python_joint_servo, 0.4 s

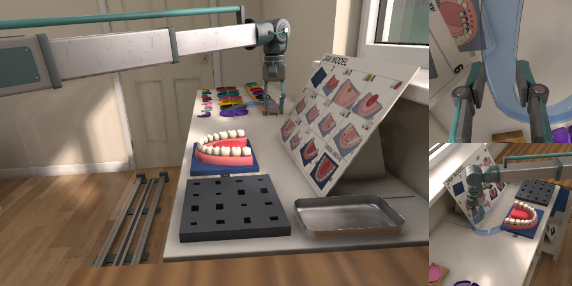R joints 56 92 234 234 0 -92 -43, 568 -769 111, 0 0 -100, 22 98 -1, 33. Torso joints 610. Base. Camera -336 -573 338, 93 1 -36, -1 -100 -6
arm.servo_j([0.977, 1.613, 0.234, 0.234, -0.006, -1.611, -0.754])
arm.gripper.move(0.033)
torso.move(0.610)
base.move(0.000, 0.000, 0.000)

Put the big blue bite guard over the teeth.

arm.servo_j([0.972, 1.621, 0.213, 0.213, -0.003, -1.615, -1.390])
arm.gripper.move(0.000)
